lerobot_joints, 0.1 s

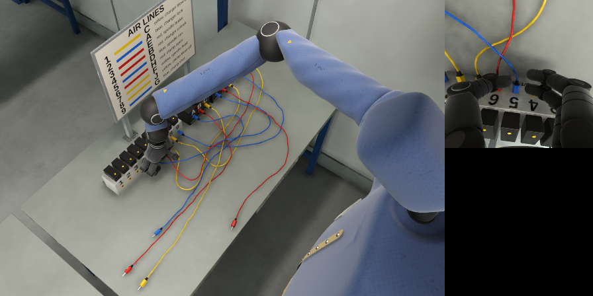R joints 81 21 -108 84 -65 -16 55, 847 -57 896, 18 -3 -98, -13 99 -5, 23, tips 0 -23 158, 15 22 160, -15 22 160. Torso joints 897. Base. Camera 125 410 2230, 36 -42 -83, -76 -65 0
{"j1.pos": 81.4, "j2.pos": 20.8, "j3.pos": -107.5, "j4.pos": 83.9, "j5.pos": -65.3, "j6.pos": -16.4, "j7.pos": 54.9, "grip.pos": 15, "thumb_x.pos": 0.0, "thumb_y.pos": -23.4, "thumb_z.pos": 158.1, "index_x.pos": 15.2, "index_y.pos": 22.2, "index_z.pos": 160.1, "middle_x.pos": -15.2, "middle_y.pos": 22.3, "middle_z.pos": 160.1, "t1.pos": 897.0, "forward.pos": 0.0, "left.pos": 0.0, "turn_left.pos": 0.0}

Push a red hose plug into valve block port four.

{"j1.pos": 82.7, "j2.pos": 22.0, "j3.pos": -107.1, "j4.pos": 88.6, "j5.pos": -67.0, "j6.pos": -16.6, "j7.pos": 56.6, "grip.pos": 15, "thumb_x.pos": 0.0, "thumb_y.pos": -23.4, "thumb_z.pos": 158.1, "index_x.pos": 15.2, "index_y.pos": 22.0, "index_z.pos": 160.1, "middle_x.pos": -15.2, "middle_y.pos": 21.8, "middle_z.pos": 160.4, "t1.pos": 897.9, "forward.pos": 0.2, "left.pos": 0.0, "turn_left.pos": 0.0}
